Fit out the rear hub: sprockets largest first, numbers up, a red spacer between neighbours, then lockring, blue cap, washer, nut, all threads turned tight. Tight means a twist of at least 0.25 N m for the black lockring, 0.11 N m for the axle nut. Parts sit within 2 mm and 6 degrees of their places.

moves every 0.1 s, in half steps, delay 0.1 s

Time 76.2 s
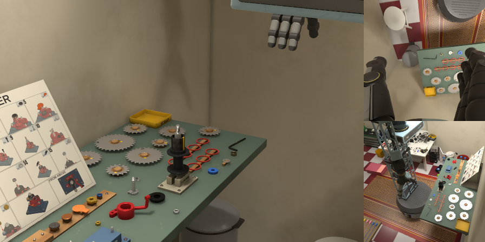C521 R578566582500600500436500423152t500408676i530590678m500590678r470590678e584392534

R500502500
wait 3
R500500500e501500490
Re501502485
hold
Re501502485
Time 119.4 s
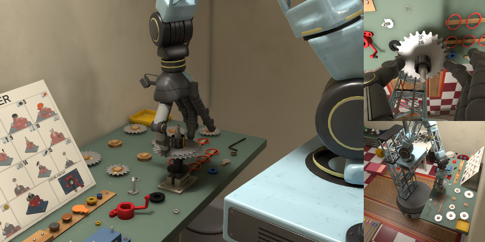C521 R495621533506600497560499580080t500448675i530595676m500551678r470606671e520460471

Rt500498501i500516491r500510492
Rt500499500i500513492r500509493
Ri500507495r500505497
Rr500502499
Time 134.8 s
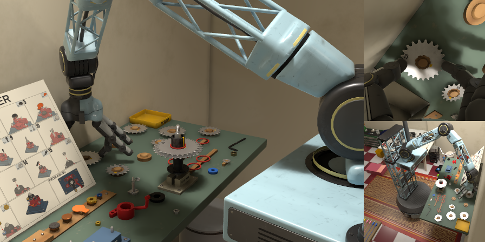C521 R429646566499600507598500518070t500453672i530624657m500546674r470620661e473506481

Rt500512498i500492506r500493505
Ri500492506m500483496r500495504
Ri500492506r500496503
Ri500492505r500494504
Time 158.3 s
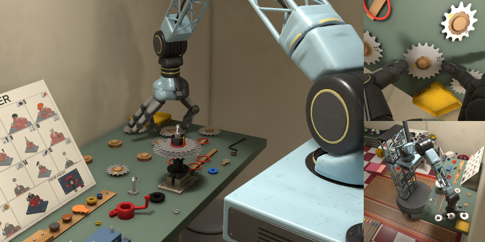C521 R489648617500600500403500476065t500457666i530625657m500545670r470624657e528502539

Rt500509501i500493506m500482496r500492506
Rt500511498i500492506r500492506
Ri500492506r500492506
Ri500492506r500492505
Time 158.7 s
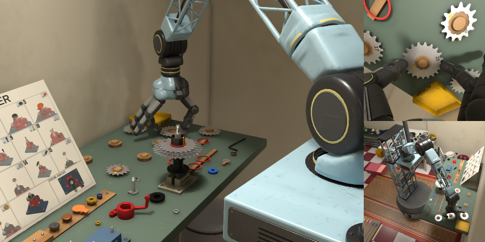C521 R489647617500600500403500476064t500455670i530617663m500542671r470616664e528502539

R501502498i500492505r500492505
R501500498i500492505r500492505
R500496500i500492505r500492505
R500490500i500492505r500492504
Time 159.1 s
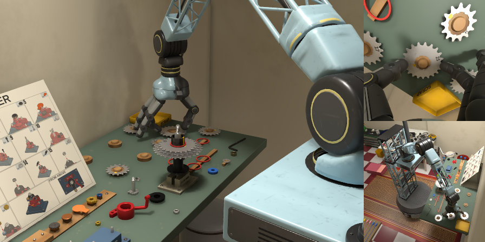C521 R489647616500600500403500476064t500455669i530607670m500542671r470606670e528502539

R500484500i500494503r500491504
R500472500
R500462500
R500472500i500497501r500498501
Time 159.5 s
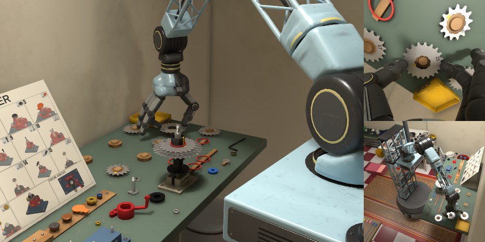C521 R489643617500600500403500476064t500455669i530599675m500542671r470596675e529499537

hold
hold
R500502500
hold
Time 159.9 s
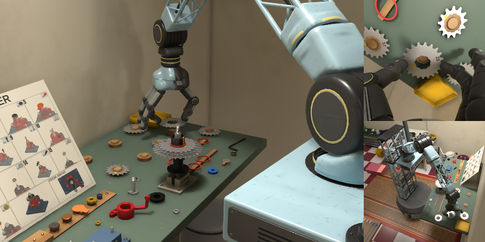C521 R489640617500600500403500476064t500455669i530596676m500542671r470595676e530498536

hold
R500500500
hold
hold
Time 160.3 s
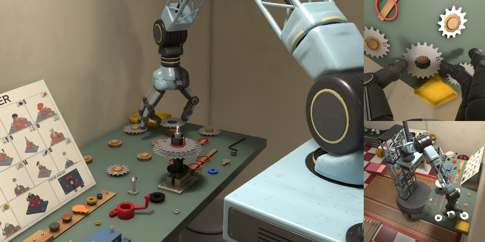C521 R489639617500600500403500476064t500455669i530596676m500542671r470595676e530497536

hold
R502494488500512500500
R503486473500524500500
R503474456500528500500
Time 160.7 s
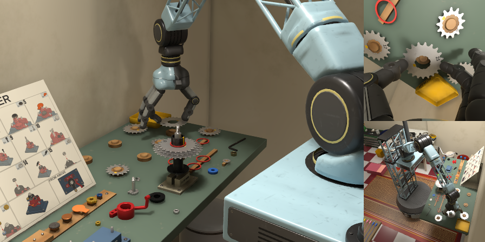C521 R489638615500600500402500482064t500455669i530596676m500542671r470595676e529497535

R504466442500528500500
R505456425500528500500
R506448411500528500500
R506446406498528499500
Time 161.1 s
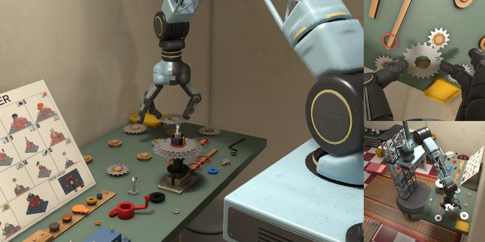C521 R490630601500600501400500503064t500455669i530596676m500542671r470594676e529486525

R506446406498526499500
R506448406498526499500
R506446406499528497500
R506446406499528497500
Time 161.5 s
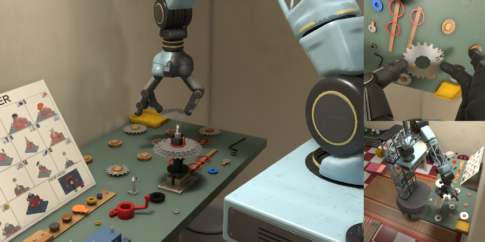C521 R492618581500600501403499523064t500455669i530596676m500542671r470594676e531471508

R506446406498528499500
R506446406498528499500
R507446409498528499500
R505448408498526499500
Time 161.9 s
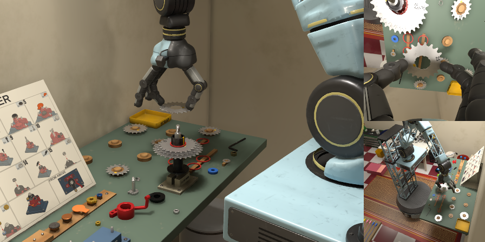C521 R493606561500600501410499544064t500455669i530596676m500542671r470594676e536460489

R506450406498526499500
R506468405498528499500
R506494406496528499500
R503536433496526499500
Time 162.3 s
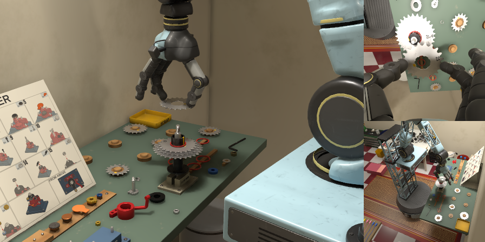C521 R494597541500600501421499561064t500455669i530596676m500542671r470594676e545452472

R500570464498526499500
R500578487498526499500
R501564496498522499500
R501540498500512500500
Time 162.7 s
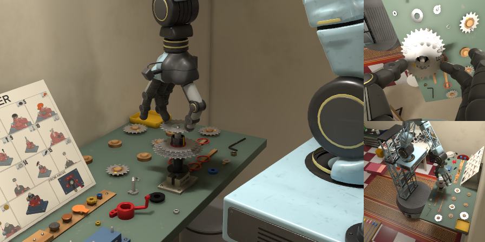C521 R495610533501600500435501576064t500455669i530596676m500542671r470594676e541453472

R498524499
hold
hold
hold
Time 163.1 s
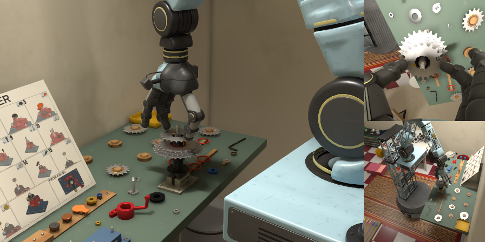C521 R495615533501600500437501578064t500455669i530596676m500542671r470594676e537455475

hold
R500502500
hold
R502504501
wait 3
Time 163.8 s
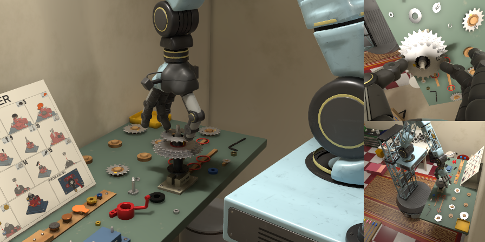C521 R495615533501600500437501578064t500455669i530596676m500542671r470594676e537455476

R498502499
R498504499
R500506500
R501508498
R500508500
R500506500
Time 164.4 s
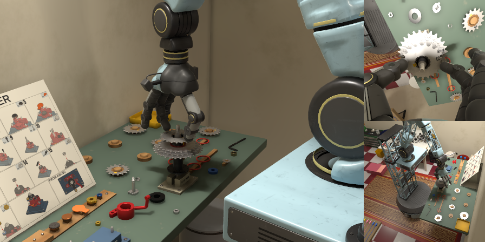C521 R495616533501600500437501578064t500455669i530596676m500542671r470594676e536455476

hold
hold
R500512500
R500520500
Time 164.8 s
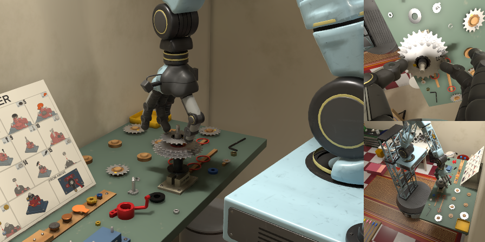C521 R495616533501600500437501578064t500455669i530596676m500542671r470594676e536455476

R500520500
R502514501i500499500
Rt500508500i500507497m500488499r500508497
R500504500t500502504i500519489m500497504r500516491
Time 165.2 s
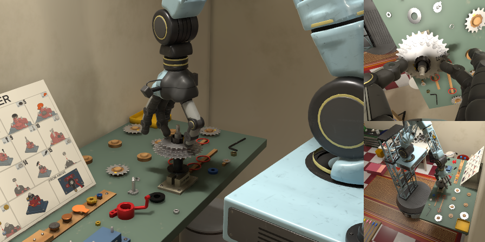C521 R495620533501600500437501578064t500455669i530595676m500542671r470594676e534457478

Rt500497505i500522486m500503506r500522487
Rt500496505i500520486m500505505
Ri500513490m500506504r500513491
Rt500496503i500508494m500505503r500509493
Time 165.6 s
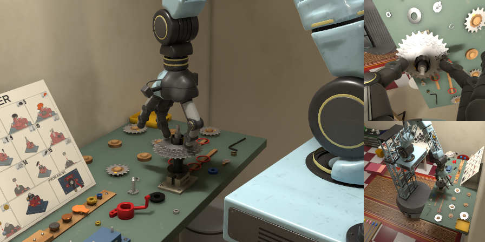C521 R495619533501600500437500578065t500454674i530617663m500543676r470616664e534456478

Rt500496502
R503504499t500496501
R503502499t500501500i500499501m500496499
Rt500505499i500497503m500490498r500498502
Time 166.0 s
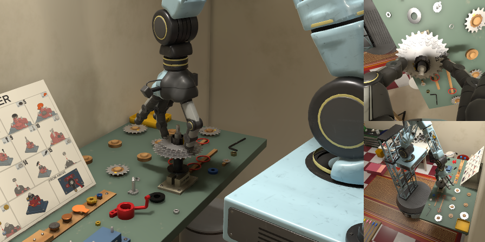C521 R495619533501600500437501578074t500452676i530625657m500549679r470624657e534457478

R500500500t500509498i500493506m500484497r500493506
R500498500t500509499i500491507m500484498r500491508
Rt500506498i500490508m500486498r500491507
Rt500504498i500493505m500490499r500491507
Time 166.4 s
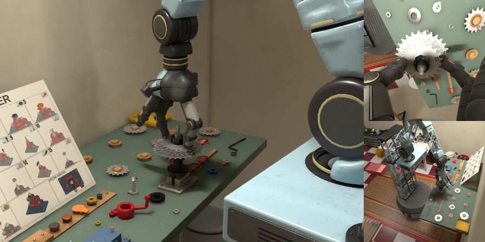C521 R494619533501600500437501578068t500455675i530617664m500546678r470619662e534457478

Rt500502498m500492499
Rt500501499i500501499m500494500r500499500
Rt500501500m500496500r500502499
R503500499t500501500i500503498m500498500r500501499
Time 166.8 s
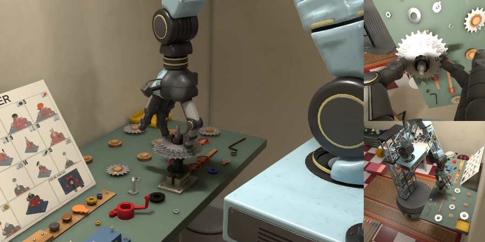C521 R494619533501600500437501578069t500455674i530606671m500547678r470609669e534456478

Rt500499501i500502499m500499500
R501500498t500498502m500501500
hold
Rt500498501
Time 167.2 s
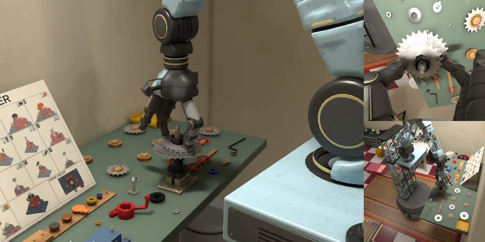C521 R495619533501600500437501578071t500455675i530608671m500549678r470606671e534456478

Rt500497501m500502500r500504497
Rt500492500i500506496m500506500r500507495
Rt500488500i500509493m500510500r500509494
Rt500488500i500512490m500507500r500516488
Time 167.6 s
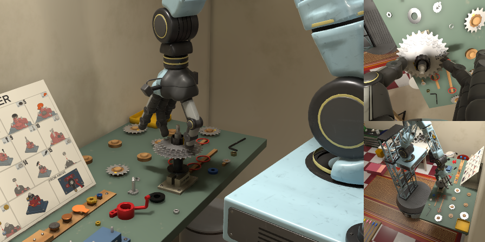C521 R495618533501600500437501578076t500451676i530609669m500551678r470606672e534456478

Rt500492500i500509493r500513490
Ri500508493r500507495
Rt500499500i500505496r500505495
Ri500502498r500504496
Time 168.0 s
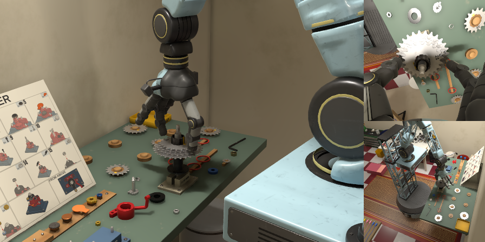C521 R495618533501600500437501578094t500441676i530622659m500558678r470620661e534456478

Ri500504496
R500500500i500503497
hold
Ri500504496
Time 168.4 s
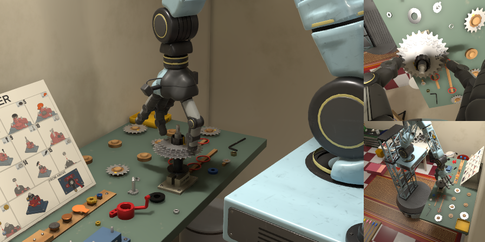C521 R495618533501600500437501578094t500441676i530622659m500558678r470619662e534456478

hold
R500500500
hold
Ri500503498
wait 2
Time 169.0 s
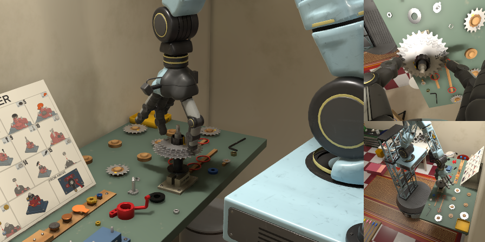C521 R495618533501600500437501578094t500441676i530623659m500558678r470619662e535456477

R506492508
R512484519t500501500m500499500r500505495
R525490538t500504500m500495500
R535504557502500501500t500508500m500492500
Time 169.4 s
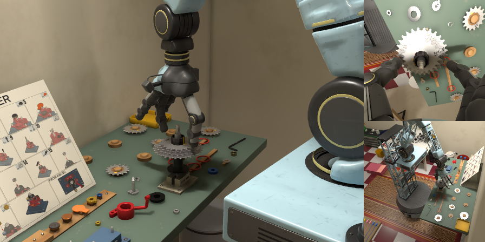C521 R496616535501600500437501578094t500441676i530624657m500558678r470619662e536455477

R542518572t500511499m500489499e498512535
R546524578501498503500t500509498m500489494e496518547
R546534578t500509493m500489489e497522556
R543544575t500510488m500489485e498528565
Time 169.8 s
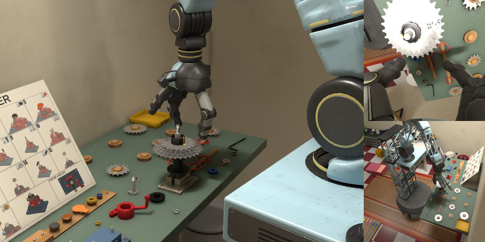C521 R504618549500600500436500577073t500450675i530625657m500546676r470619662e536458485

R537562564504500501500t500510484m500490487e494534570
R529574551504498501500t500510488m500496493e490538571
R519578530503498503500t500507493m500497498e488538564
R509572516t500502503i500499501m500498499e489534554
